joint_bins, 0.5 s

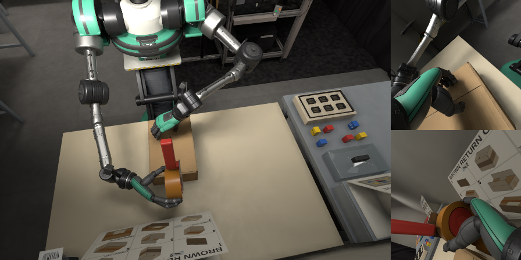R joints 66 6 -38 27 128 -54 -3, 689 26 991, -20 98 2, 97 20 -10, 96, tips 13 -8 123, 20 112 120, 3 113 122, -13 109 121, -28 105 102. L joints 74 42 -74 104 95 -63 -37, 441 27 918, 1 0 -100, 2 100 0, 53, tips 15 -16 124, 20 -84 125, 4 -84 125, -12 -86 122, -27 -88 109. Torso joints 259. Base. Camera 924 60 1711, -50 9 -86, 17 98 0

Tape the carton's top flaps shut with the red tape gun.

128 125 130 121 129 126 123 239 128 127 128 128 129 128 128 127 128 128 128 128 128 128 128 128 128 128 128 128 128 128 156 128 128 128 128 128 128 128 128 128 128 128 128 128 128 128 128 128 128 128
